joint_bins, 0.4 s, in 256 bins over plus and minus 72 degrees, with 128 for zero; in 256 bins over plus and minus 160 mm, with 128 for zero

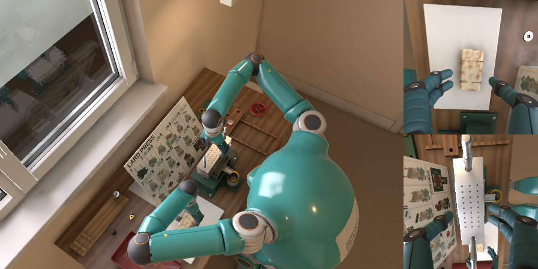R joints 120 51 -79 119 -78 89 93, 382 -61 224, -1 -8 -100, -100 -1 1, 64, tips 0 -41 145, 12 40 146, -12 40 146. L joints 102 71 -96 136 -105 73 90, 344 200 74, 0 8 -100, 100 0 0, 65, tips 0 42 145, 12 -41 146, -12 -40 146. Torso joints 409. Base. Camera -7 602 1511, 31 -45 -84, -84 -55 -1

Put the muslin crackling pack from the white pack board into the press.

140 133 135 122 144 138 122 134 128 128 128 128 128 128 128 128 128 128 128 128 128 128 128 128 133 128 128 128 128 128 128 128 128 128 127 128 128 128
